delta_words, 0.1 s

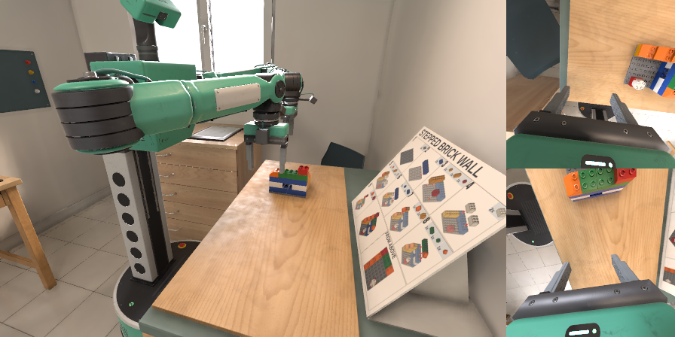R 34 246 625, 0 100 0, 94 0 -33, 80. L 146 246 986, 0 100 0, -33 0 -94, 80. Base. Camera 406, 0 37 93, 100 1 0

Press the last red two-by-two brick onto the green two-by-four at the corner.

done
